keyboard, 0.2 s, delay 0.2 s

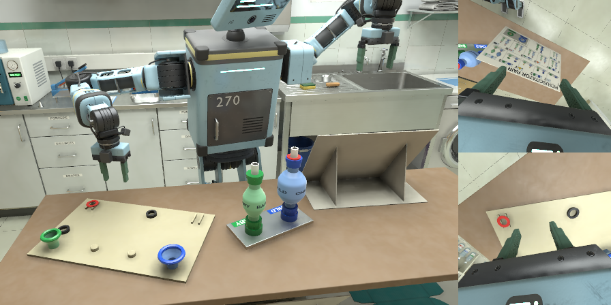R -387 568 993, 1 100 0, 99 -1 -15, 59. L 489 240 1159, 0 100 0, 95 0 30, 110. Base. Camera 700, 0 43 90, 100 1 0

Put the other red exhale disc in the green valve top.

R> a33 f27 w5 e1
